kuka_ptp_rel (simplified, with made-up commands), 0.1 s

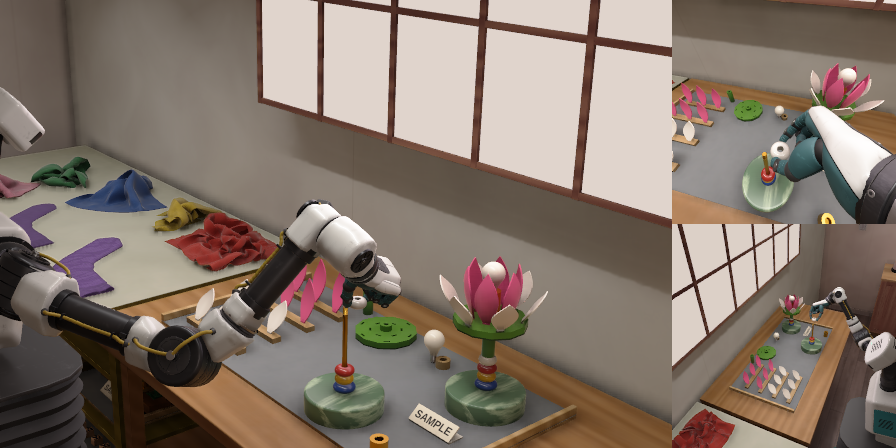R joints 69 60 75 80 -100 14, 539 -515 237, 5 54 -84, 100 -8 2, 16, tips 16 25 124, 16 66 125, 7 45 63, -10 42 57, -22 41 51. Torso joints 190. Base. Camera -442 -1709 915, 58 75 -33, 79 -61 1

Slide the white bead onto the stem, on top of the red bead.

PTP_REL {A1 0.39, A2 -0.73, A3 0.13, A4 0.11, A5 -1.29, A6 -0.64}
GRIP(0.2)
